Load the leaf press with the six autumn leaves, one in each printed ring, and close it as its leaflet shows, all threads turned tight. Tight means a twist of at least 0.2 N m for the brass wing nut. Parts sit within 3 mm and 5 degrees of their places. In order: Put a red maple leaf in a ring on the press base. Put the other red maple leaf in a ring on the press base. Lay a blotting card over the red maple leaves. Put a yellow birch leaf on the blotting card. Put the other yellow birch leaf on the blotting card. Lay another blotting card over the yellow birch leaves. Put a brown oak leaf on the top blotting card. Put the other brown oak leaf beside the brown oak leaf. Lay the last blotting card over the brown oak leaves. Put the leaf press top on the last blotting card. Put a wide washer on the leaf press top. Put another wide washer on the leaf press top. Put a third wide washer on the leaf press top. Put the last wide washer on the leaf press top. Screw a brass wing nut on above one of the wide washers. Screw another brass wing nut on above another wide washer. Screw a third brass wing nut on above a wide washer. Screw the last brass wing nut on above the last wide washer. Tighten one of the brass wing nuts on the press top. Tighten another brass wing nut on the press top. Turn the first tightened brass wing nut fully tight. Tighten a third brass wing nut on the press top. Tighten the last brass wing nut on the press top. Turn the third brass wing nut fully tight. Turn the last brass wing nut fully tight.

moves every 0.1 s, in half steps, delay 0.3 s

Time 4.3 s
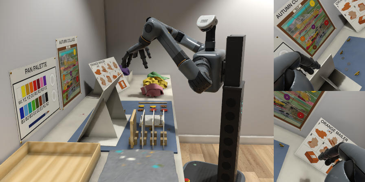C515 R511558708501600500411501545096t517487622i529606624m506607625r482607621e583529769 L500557602500600500590500456096t517513622i529394623m506393625r482393621e577571557

hold
R500496500 L500496500
R500488500e500488500 L500488500e500488500
R500476500e500476500 L500476500e500476500
R501466502e500466500 L501466502e502466499
R501456502e500460500 L501456502e498460501
R500448500e500454497 L500448500e496452501
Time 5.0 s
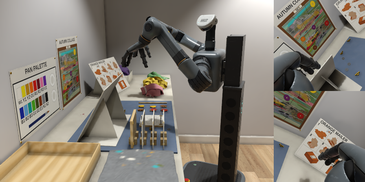C515 R511556708501600500411501545096t517487622i529606624m506607625r482607621e583526769 L500554602500600500590500456096t517513622i529394623m506393625r482393621e577568557

R500452500e500456497 L500452500e497454500
R502458499e500460500 L502458499e500460500
R502460499e500460500 L502460499e500462500
R500462500e500460500 L500462500e500462500
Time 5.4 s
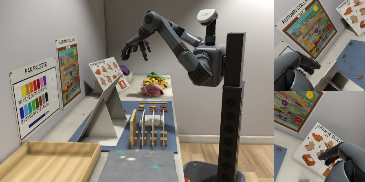C515 R511545708501600500411501545096t517487622i529606624m506607625r482607621e584517768 L500544602500600500590500456096t517513622i529394623m506393625r482393621e576559557

R501462502e500460500 L500460500e500460500
R501462502e501460502 L500460500e500460500
R500458500e500460500 L501460502e500460500
R500460500e500460500 L501462502e500462500
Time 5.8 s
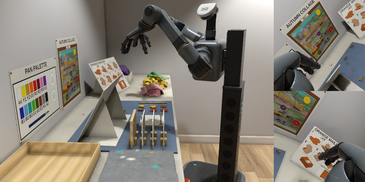C515 R511538708501600500411501545096t517487622i529606624m506607625r482607621e584511768 L500537602500600500590500456096t517513622i529394623m506393625r482393621e576553557

R500460500e500460500 L500460500e500460500
R500460500e500460500 L500458500e500458500
R500460500e500460500 L500458500e500460500
R500462500e500460500 L500462500e502462499
